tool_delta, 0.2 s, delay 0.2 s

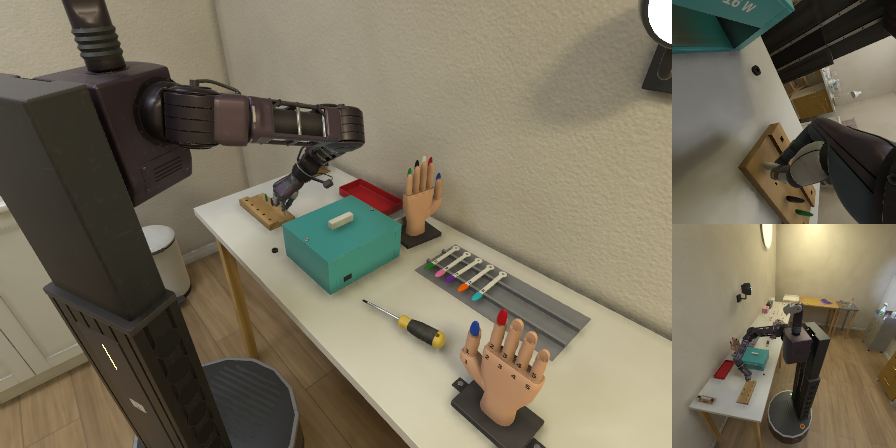R -181 602 996, -25 91 32, -79 0 -62, 0, tips 12 32 105, 14 44 106, 6 36 62, -9 34 55, -18 32 50. Base. Camera 644, -2 56 83, 100 4 0

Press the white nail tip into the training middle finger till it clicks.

R495499483500500501500t501509497i501492498m500500495r500500497l501500497
